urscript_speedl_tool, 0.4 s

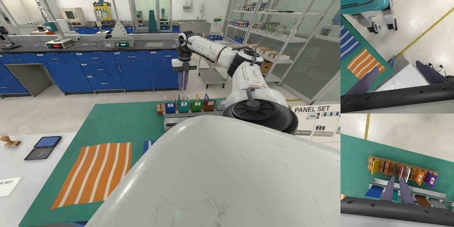R 75 372 647, 0 100 0, 99 0 17, 18. L -377 213 -79, 0 100 0, -47 0 -88, 128. Base. Head -62 42. Camera 550, 0 67 74, 100 0 0

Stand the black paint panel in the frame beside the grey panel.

speedl(in_tool([0.017, -0.030, 0.092, 0.00, -0.01, 0.19]), a=5) # right
rq_move(219) # right
speedl(in_tool([0.000, 0.000, 0.000, 0.00, 0.00, 0.00]), a=5) # left
rq_move(0) # left
set_base([0.000, 0.000, 0.000])
set_head([0.00, 0.00])
